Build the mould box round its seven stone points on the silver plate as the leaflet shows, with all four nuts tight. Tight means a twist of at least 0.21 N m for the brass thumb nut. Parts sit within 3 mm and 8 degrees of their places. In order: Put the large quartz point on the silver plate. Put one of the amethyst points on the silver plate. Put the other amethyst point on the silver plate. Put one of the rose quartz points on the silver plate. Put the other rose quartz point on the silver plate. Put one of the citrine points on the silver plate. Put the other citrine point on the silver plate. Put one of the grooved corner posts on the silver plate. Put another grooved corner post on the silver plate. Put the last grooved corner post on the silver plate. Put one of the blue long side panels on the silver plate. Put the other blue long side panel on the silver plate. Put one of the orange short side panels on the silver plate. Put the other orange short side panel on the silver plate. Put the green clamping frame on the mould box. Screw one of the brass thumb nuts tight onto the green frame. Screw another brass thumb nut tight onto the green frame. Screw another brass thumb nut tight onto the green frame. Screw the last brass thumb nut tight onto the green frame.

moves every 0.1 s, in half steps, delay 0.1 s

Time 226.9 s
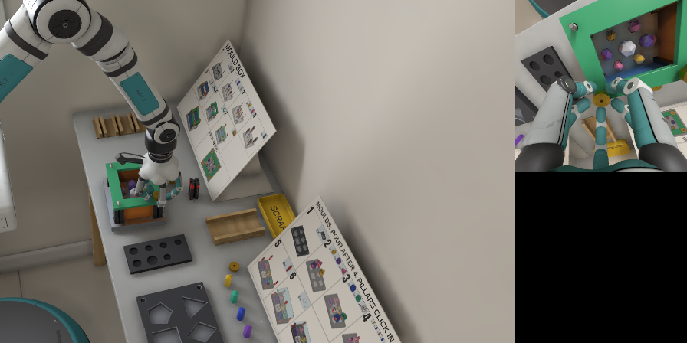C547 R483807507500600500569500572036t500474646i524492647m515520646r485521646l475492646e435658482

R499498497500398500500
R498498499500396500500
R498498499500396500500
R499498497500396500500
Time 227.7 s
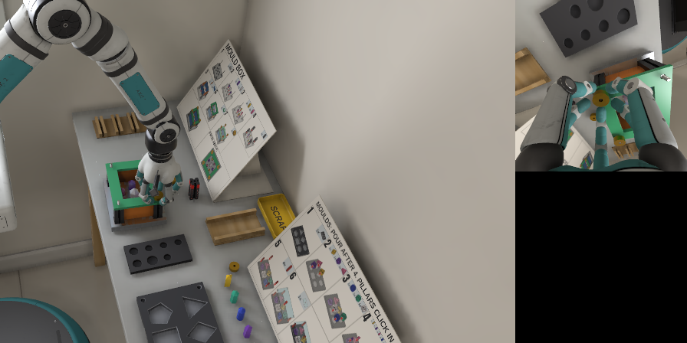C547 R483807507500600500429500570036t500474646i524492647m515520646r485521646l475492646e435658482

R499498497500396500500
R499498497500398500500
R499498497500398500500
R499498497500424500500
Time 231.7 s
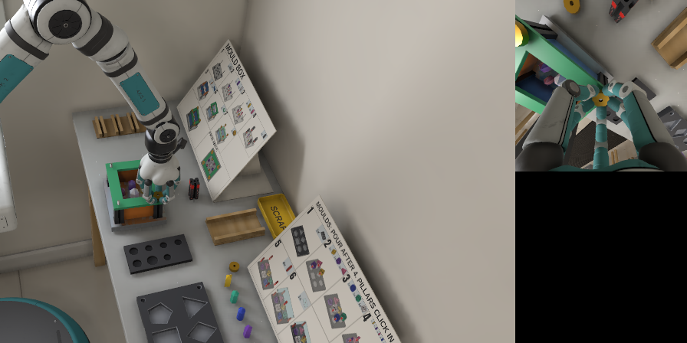C547 R483808507500600500500500400022t500481646i518493647m511514646r489516647l482495646e435658482

R498498499500606500500
R498498499500606500500
R498498499500580500500
R498498499500536500500
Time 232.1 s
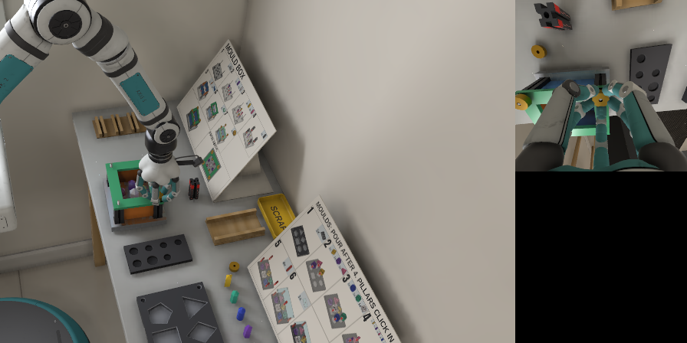C547 R483808507500600500430500429022t500481646i518493647m511514646r489516647l482495646e435658482

Rt500508496i485508491m492492494r510486491
hold
Ri486508492r509487492l512503494
Rt500503498i493504496m496496497r504493496l506501497
R499498497501498498500t500499500i499500500m500499500r500499500l500500501
R499498497501492498500i501500500m500501500r499500500l499500500
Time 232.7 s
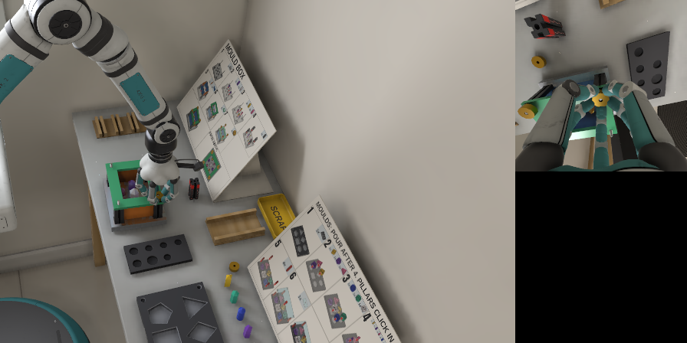C547 R483808507500600500424500435022t500481646i518493647m511514646r489516647l482495646e435658483

R498498499500484500500t500499500i501500500m500501500
R498500499500458500500m500501499r500501499l499500499
R499500497500422500500t500499499i501499499m501501499r499501499
R499498497500402500500t500496500i504498500m503503500r498504500l496499500
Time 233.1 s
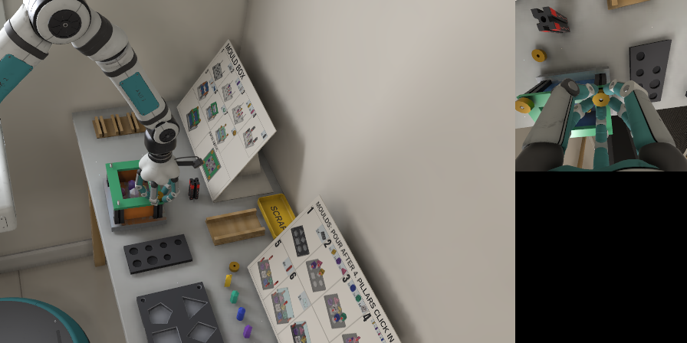C547 R483808507500600500436500423026t500479646i520493647m512516647r488517647l480494646e435658483

R499498497502398501500t500495500i504498500m503502500r498503500
R499498497502398501500t500497500i503499500
R499498497500396500500i502500500m501502500r499502500l498499500
R499498497500396500500t500501500r499501500l499499500
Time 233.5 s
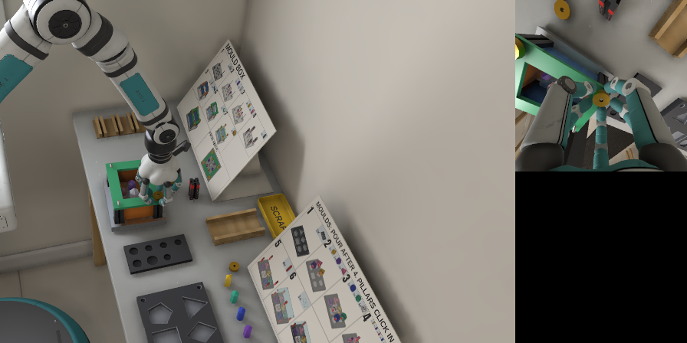C547 R483808507500600500505500400033t500474646i523491647m514519646r486520647l477494646e435658482

R499498497500396500500t500500501i501501500
R499498497500396500500
R498498499500398500500
R499498497500398500500
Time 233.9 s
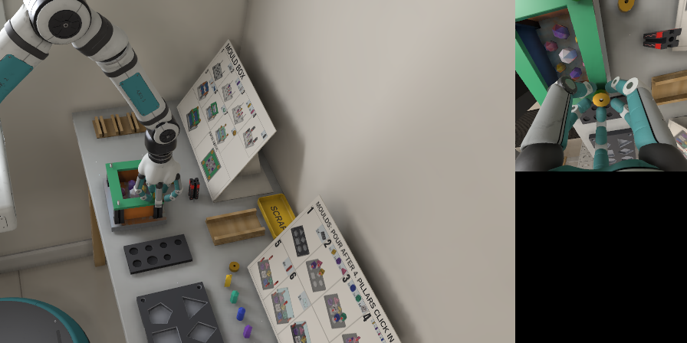C547 R483808507500600500574500433035t500475647i524492647m515520646r485521647l476493646e435658482

R499498497500396500500
R499498497500396500500
R499500497500396500500
R499500497500398500500
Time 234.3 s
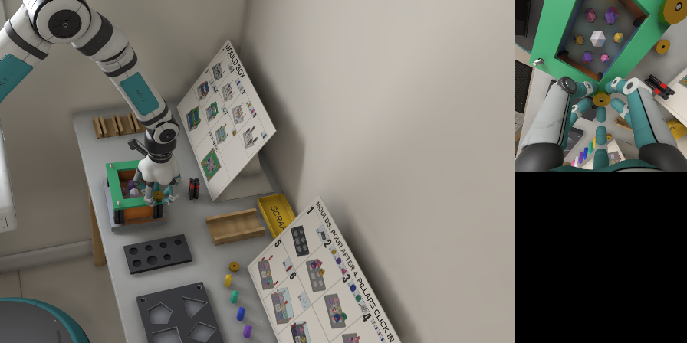C547 R483808507500600500600500505035t500474647i524492647m515520646r485521647l476493646e435658482

R499498497500398500500
R499498497500396500500
R499498497500396500500
R498498499500396500500
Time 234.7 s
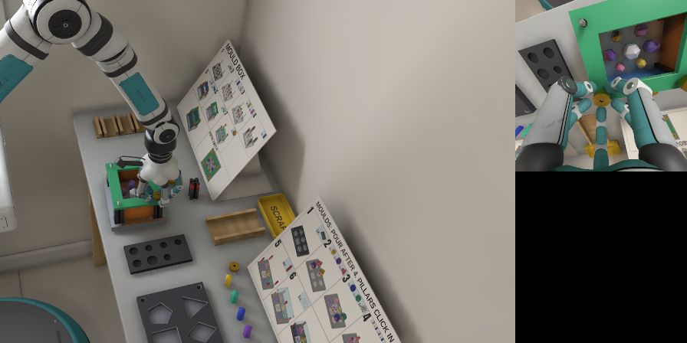C547 R483808507500600500560500580035t500474647i524492647m515520646r485521647l476493646e435658482

R498498499500398500500
R499498497500398500500
R499498497500396500500
R499498497500396500500
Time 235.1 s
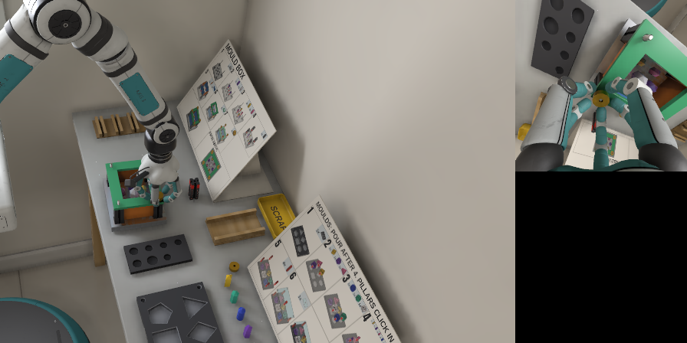C547 R483808507500600500497500600035t500474647i524492647m515520646r485521647l476493646e435658482

R499498497500396500500
R499498497500398500500
R499498497500398500500
R498498499500396500500
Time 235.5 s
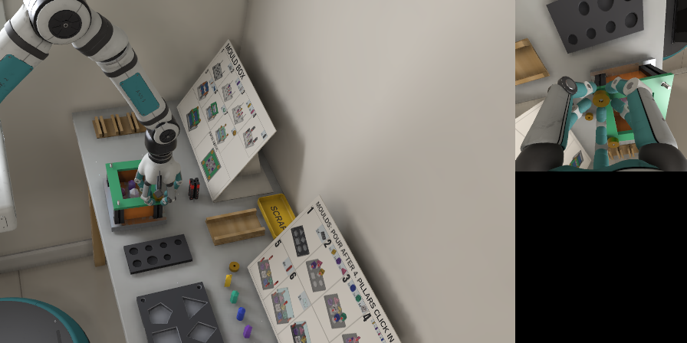C547 R483808507500600500427500569035t500474647i524492647m515520646r485521647l476493646e435658482

R498498499500396500500
R499498497500396500500
R499498497500410500500
R499498497500450500500
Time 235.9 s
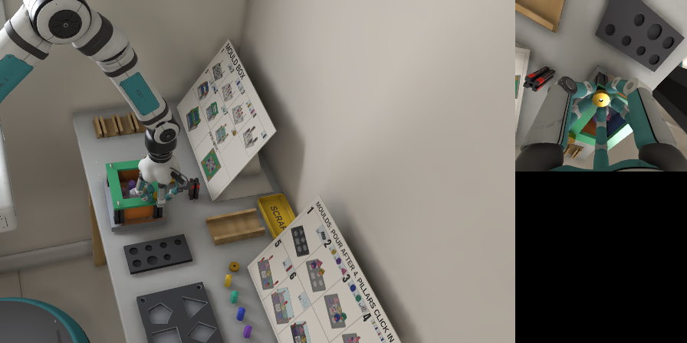C547 R483808507500600500400500497035t500474647i524492647m515520646r485521647l476493646e435658483

R499500497500484500500
hold
R499498497
Rt500503500i497501500m499498500r501498500l502500500
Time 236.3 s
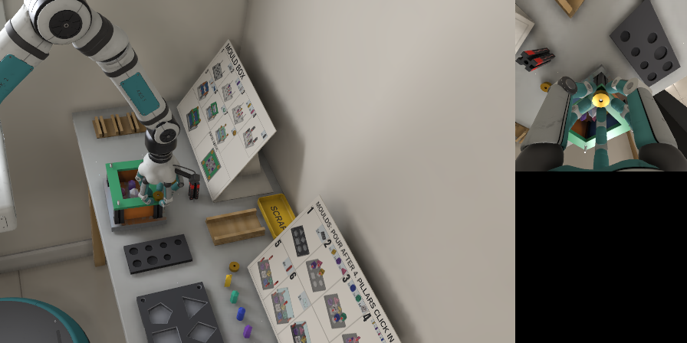C547 R483808507500600499403500475035t500474647i524492647m515520646r485521647l476493646e435658483

Rt500505500i494502500m497496500r503496500l504501500
R497498496503502499500t500505500r503496500l504501500
R499498497503504499500t500505500i494502499m497496500r503495500l504501500
R499498497500510500500t500501500i494502499m497496500r503495500l505501500
R498498499500526500500i496501500m500499500r502497500
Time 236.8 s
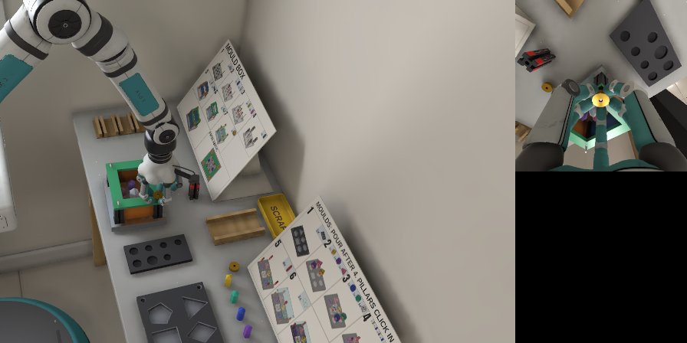C547 R483808507500600500403500476026t500479647i519494647m512517647r488517647l480493646e435658482

R498500499500546500500t500503499i498501499m499498499r501498499l501500499
R499500497500574500500t500507497i492503496m495495497r504494496l506502497
R499500497500598500500t500511495i487505492m492490494r506489493l510503494
R499500497500606500500t500512494i485506491m491488492r508487492l513504493
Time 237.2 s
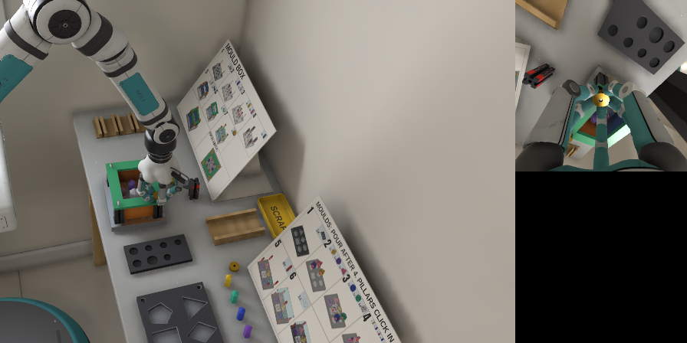C547 R483808507500600500402500521024t500480647i517493647m512516647r489516647l481494646e435658482

R499498497500606500500l513503493
R499498497500606500500i487506492r507487492
R499498497500608500500t500510495
R499498497500608500500
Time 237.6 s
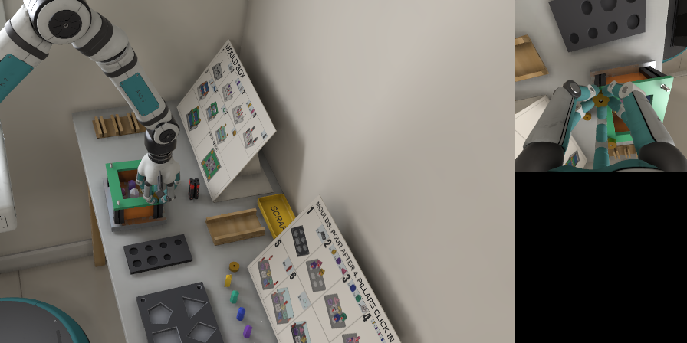C547 R483808507500600500439500579022t500481647i517494647m511515646r490516647l482495646e435658482

R499498497500606500500
R499498497500606500500
R499498497500608500500
R499498497500608500500
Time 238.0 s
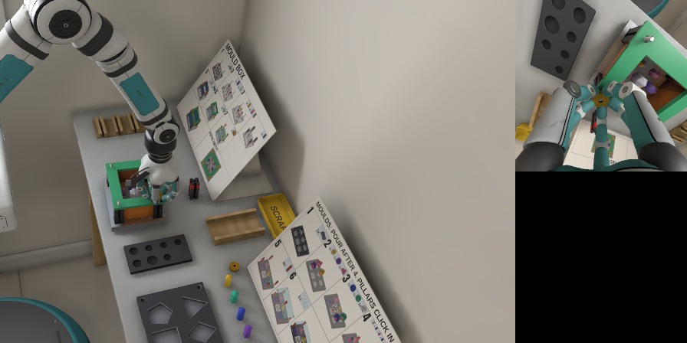C547 R483808507500600500514500599022t500481647i517494647m511515646r490516647l482495646e435658483

R499498497500606500500
R499498497500606500500i487507492r506486492
R500498496500606500500
R500498496501608498500
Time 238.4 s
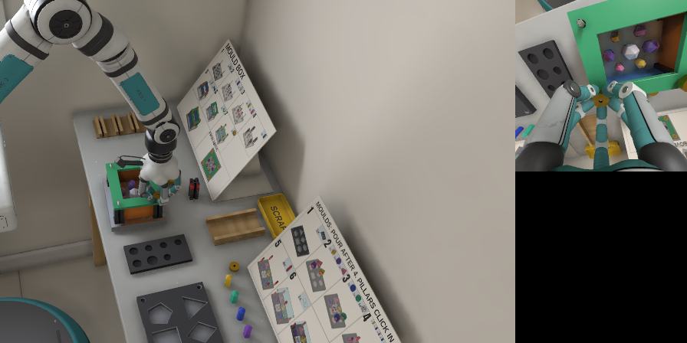C547 R483808508500600500587501550022t500481647i517494647m511515646r490516647l482494646e436658483

R497498496501608498500
R497498496500606500500
R497498496500606500500
R497498496500606500500
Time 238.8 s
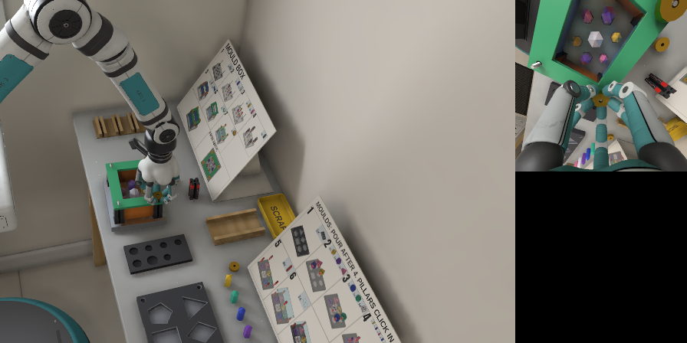C547 R483808508500600500598500482022t500481647i517494647m511515646r490516647l482494646e435658483

R497498496500608500500
R497498496500608500500
R497498496500606500500
R497498496500606500500
